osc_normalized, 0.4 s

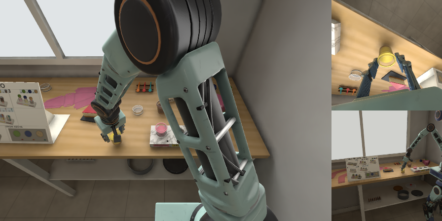R 392 374 939, 23 21 -95, -67 74 0, 58. Base. Camera 0 136 1534, 67 0 -74, 0 -100 0

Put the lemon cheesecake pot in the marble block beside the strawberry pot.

[0.019, -0.135, 0.452, 0.001, -0.001, -0.033, 0.24, 0.000, 0.000, 0.000]
